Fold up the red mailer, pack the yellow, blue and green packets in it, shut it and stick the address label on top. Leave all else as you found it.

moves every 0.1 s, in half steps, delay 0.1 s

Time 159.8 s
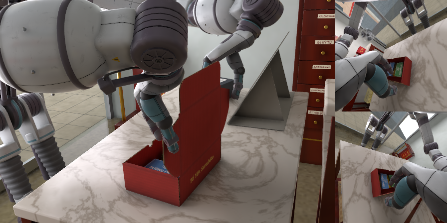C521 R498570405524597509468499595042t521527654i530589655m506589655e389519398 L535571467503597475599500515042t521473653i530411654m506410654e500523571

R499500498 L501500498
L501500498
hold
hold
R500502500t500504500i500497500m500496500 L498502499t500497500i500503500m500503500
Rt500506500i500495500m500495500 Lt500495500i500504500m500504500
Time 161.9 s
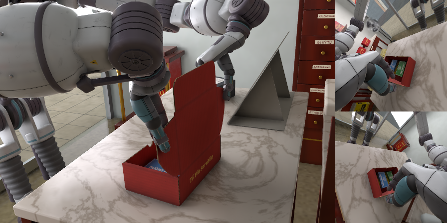C521 R494571408527596501490502599017t521534654i530566655m506578654e379521394 L531572468510596475593499536019t521466653i530431655m506421655e500527583

R496500524502538494500t505535487i499483491m500489496 L478502496494464498500t502485496i500507497m500504498
R498498522502538494500t504528489m500488495 L479500492494464498500t503472492i499513494m500508497
R496498522502536492500t504526490i499486493m501488495 L479498492494464498500t504467489i499516492m500510496
R496500524500536492500t505526490i501484493m501492497 L477500494492464498500t504472489i499513493m500511495
R498500522498536491500t504526490i499483493e455496490 L479502492493464496500t503476490m501509496
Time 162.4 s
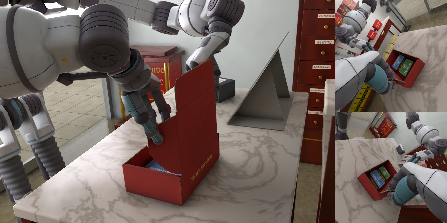C521 R493572413530595492525501597000t522545651i533559651m506570652e364524389 L525572467521595477575499566003t521456651i529440652m506426653e500531597

R500502523498536491500t503528489m500493498e459492491 L482500489493464494500t503475490i500516492m501509497
R502504521498536491500 L482500489493464494500i501518492m501506499
R502506521496536491500t505529488i497483491m500495498 L480504490491464494500t504474490i501519491m500505499
R501506521495534488500 L482506491492464492500t503473490i499519491m500505499
R499506520494532486500 L483504493491466489500
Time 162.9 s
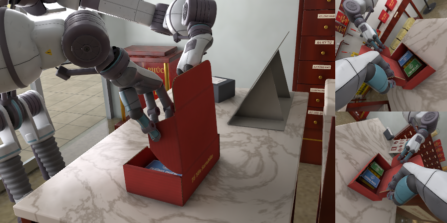C521 R493572418531592477559500581000t520544652i530559652m506568652e352523387 L521573464535592482545501589000t522455652i530439652m506431652e498534606

R499506518494532484500 L481506493491466487500
R499508518492534483500m500497499 L481508493491466487500t502472489i499520490
R499506520492534483500 L482508491489466487500
R502506523492532483500 L482510489487468486500
R504508522494530484500 L483510487487470488500
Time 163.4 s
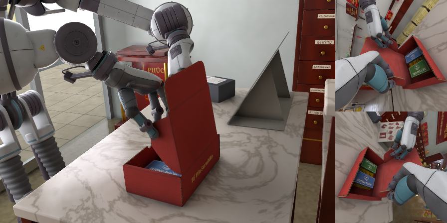C521 R492574422534587464579494561000t520544652i530559652m506567652e347526387 L517574463548587486518506598000t521455652i529440653m507433652e495540608

R504504516495518488500t507530488i499482490m500499499 L488506491492480492500t504472488i499520490m500502499e489528489
hold
Rt507529488m500497498
R501502502498500499500
Lt507471488m499501499
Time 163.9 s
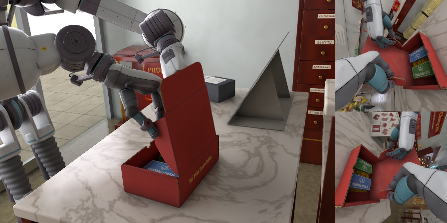C521 R493574424535584458585490551000t520544652i528560652m506565651e347531389 L515575462553584488507510599000t519455652i530441653m507434652e493545607

hold
R499504502496498499500 L498504499499498498500
R488514505489496489500 L484514504494498486500
R475524510482494476500 L470524510487500473500
R465530513479492469500 L462532517482500468500t508471488i499520489m499500500
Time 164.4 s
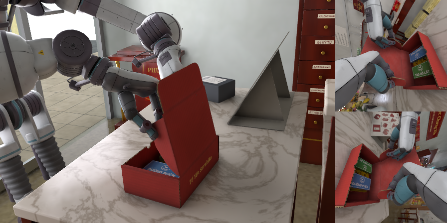C521 R492575425541580455584487553000t520544652i528560652m506564650e344532389 L513576462559579484508513599000t519455652i530441653m506434652e492547608

R465532513477492469500 L465534515482500466500
R472532511475490470500 L472536513486502467500
R477534508472488474500 L480538513489506466500
R480536505470488475500 L483540516491510464500
R480538505470488475500 L485542517493510465500
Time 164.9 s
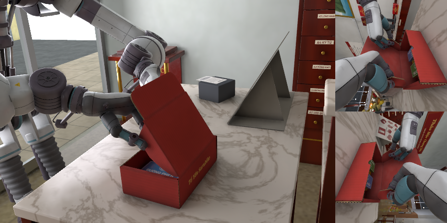C521 R484583427564556447574477564000t521543652i528560652m506564650e327544394 L506583466578555471519524595000t519455652i529440653m506433652e480563619

R480538505470486475500i500480490m500499500 L488544515493510465500t509471488i500521489
R481536503471488478500e452558545 L490542514495512465500
R487524501481494486500 L495528511498508477500
L499514504t509471488m501500500
R502504499496500499500
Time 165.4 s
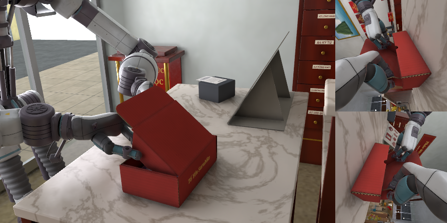C521 R480589428577532444563478574000t521543652i530560653m506564650e315557403 L503589469586532461533522592000t519455652i529440653m505433652e469573628

hold
hold
hold
Lt506481493i500515493
Lt501495499i500504499
Lt500501500i501500500m500499500
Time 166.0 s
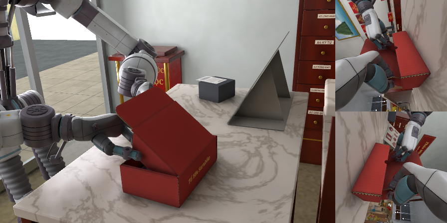C521 R480590428577532444563478575000t521543652i530560653m506563650e314558404 L503590469586532461533522592000t519455652i528440653m506432652e468573628

Li501499500
Lt502500499i501499499m500498500
Li500498500m500498500
Lt502502499i501496500m500496500
Lt503506500i500488501m500491501
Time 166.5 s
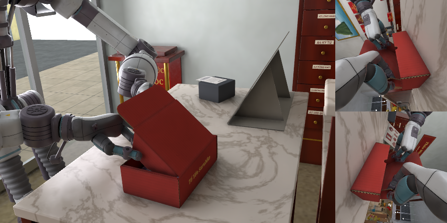C521 R480590428577532444563478575000t521543652i530560653m506564651e314558404 L503590469587532461533522592004t518459652i529439653m506431652e468573628

Lt504507501i501485501
Rt506529489i499479489m500499500 Lt504506502i501487502m500494502
Rt506528489i499480489
Rt506522492i499484492m500501500 Li500497501m499499501
Rt506520493i499486493m500501500 Lt500498500
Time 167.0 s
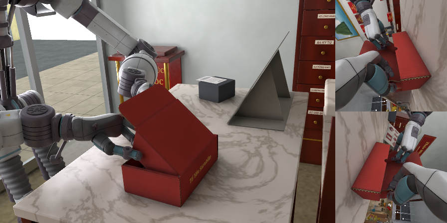C521 R480590428577532444563479575000t520543652i529559653m506565651e315558404 L503590469587532462533521592026t522468654i530422655m506421654e468573628

Lt499497500i500499500
Rt505522492i497485492m500499499 Lt499496499
Rt504527490i493485492m500497499
Rt505530488i493482490m500496498 L493496502t499498499i500497500m500497500
L469488514t500503499i500494500m500494500e499498512
